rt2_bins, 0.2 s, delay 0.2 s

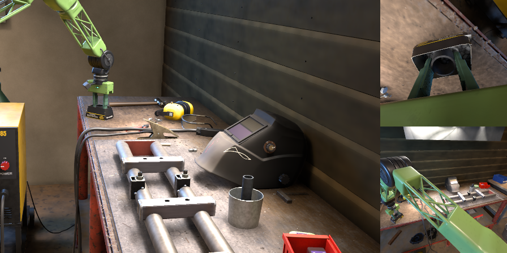R 1011 33 24, 0 0 -100, -18 98 0, 42. Base. Camera -524 -1531 561, 80 55 -26, 58 -81 7

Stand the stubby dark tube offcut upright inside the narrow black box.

0 128 128 128 128 128 128 119 128 128 128
